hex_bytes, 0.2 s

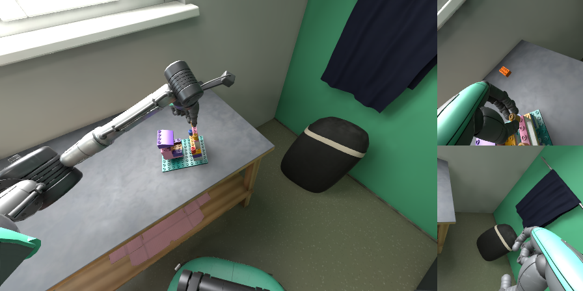R 351 152 136, 0 100 1, 21 -1 98, 28, tips 16 17 107, 16 76 108, 7 43 74, -10 40 66, -22 40 59. L -100 374 394, 0 100 0, 38 0 -93, 7, tips 15 -35 124, 24 -58 125, 6 -57 125, -10 -43 56, -22 -41 51. Base. Head 12 40. Camera 507, -4 79 61, 100 5 0

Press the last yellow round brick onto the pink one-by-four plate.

800800800800800800B61800800800800800800800800800800800800800800800801800810800800800FFF800800800800800800800800800800800800800800800800800800800800
